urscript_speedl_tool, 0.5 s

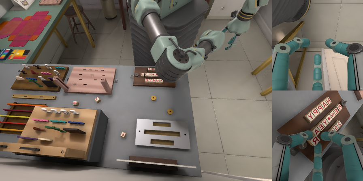R 143 573 442, -65 76 -6, -27 -16 95, 22, tips 0 -21 146, 14 8 144, -18 11 147. L 470 531 580, 0 100 0, 90 0 43, 39, tips 0 27 147, 24 -13 147, -23 -14 147. Base. Camera 640, -6 87 49, 100 7 0

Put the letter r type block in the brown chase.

speedl(in_tool([-0.012, -0.005, 0.025, -0.02, 0.02, -0.11]), a=5) # right
rq_move(241) # right
set_thumb([0.000, 0.000, 0.000]) # right
set_index([0.000, 0.000, 0.000]) # right
set_middle([0.000, 0.000, 0.000]) # right
speedl(in_tool([0.000, 0.000, 0.000, 0.00, 0.00, 0.00]), a=5) # left
rq_move(187) # left
set_thumb([0.000, 0.000, 0.000]) # left
set_index([0.000, 0.000, 0.000]) # left
set_middle([0.000, 0.000, 0.000]) # left
set_base([0.000, 0.000, 0.000])
